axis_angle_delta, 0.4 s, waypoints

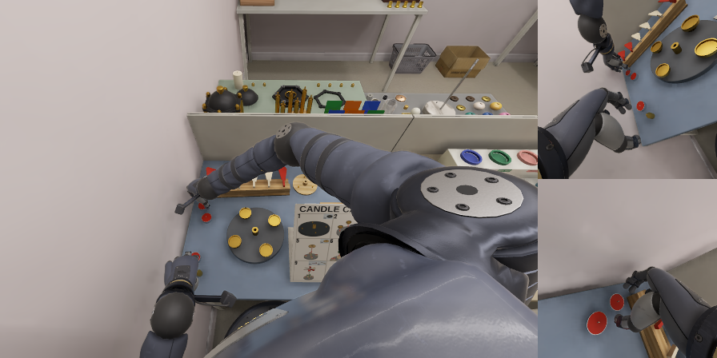R 604 -79 813, 0 -1 -100, 99 16 0, 52, tips 15 13 124, 24 80 126, 7 80 125, -10 41 65, -21 39 60. L 341 55 905, 11 19 -98, -88 47 0, 52, tips 15 -13 125, 24 -80 126, 6 -80 125, -10 -41 66, -21 -39 59. Base. Head -35 55. Camera 109 -41 1576, 46 -33 -82, -58 -81 0

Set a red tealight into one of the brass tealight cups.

right position: 0.5 0.4 -0.4; rotation: 0.60 -0.40 0.69 0.4; gripper: 5.2; thumb: 0.0 0.0 0.0; index: 0.0 0.1 0.0; ring: 0.0 0.0 -0.1; little: 0.0 -0.1 -0.1
left position: 0.0 -0.1 -0.1; rotation: -0.17 0.20 -0.96 0.5; thumb: -0.1 0.1 0.0; index: 0.0 0.0 0.0; little: 0.0 0.0 0.0
base: 0.0 0.0 0.0
head: 0.1 0.0
